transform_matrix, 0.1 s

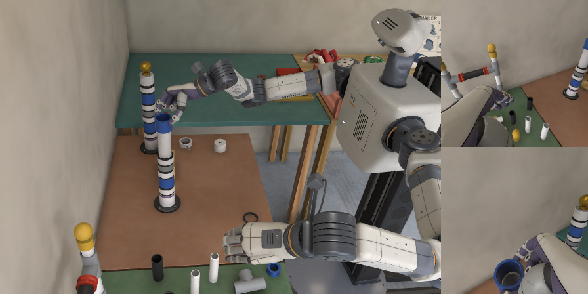R 731 -80 369, 53 40 -75, 60 -80 0, 30, tips 15 16 124, 15 77 125, 6 45 63, -10 42 56, -22 41 51. L 576 415 368, -10 -52 -85, -98 20 -1, 96, tips 15 12 123, 21 -106 124, 4 -106 125, -13 -107 122, -28 -104 102. Camera 783 916 1015, -18 -78 -61, -98 19 5
right matrix: 0.593 0.603 0.533 0.731 0.452 -0.798 0.399 -0.080 0.666 0.005 -0.746 0.369; gripper: 0.030; thumb: 0.015 0.016 0.124; index: 0.015 0.077 0.125; middle: 0.006 0.045 0.063; ring: -0.010 0.042 0.056; little: -0.022 0.041 0.051
left matrix: -0.171 -0.981 -0.096 0.576 -0.828 0.196 -0.525 0.415 0.533 -0.010 -0.846 0.368; gripper: 0.096; thumb: 0.015 0.012 0.123; index: 0.021 -0.106 0.124; middle: 0.004 -0.106 0.125; ring: -0.013 -0.107 0.122; little: -0.028 -0.104 0.102

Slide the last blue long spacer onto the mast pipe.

right matrix: 0.593 0.603 0.534 0.731 0.452 -0.798 0.399 -0.079 0.666 0.005 -0.746 0.347; gripper: 0.015; thumb: 0.016 0.025 0.123; index: 0.015 0.069 0.124; ring: -0.011 0.042 0.056; little: -0.021 0.041 0.051
left matrix: -0.171 -0.981 -0.096 0.576 -0.828 0.196 -0.525 0.415 0.533 -0.011 -0.846 0.368
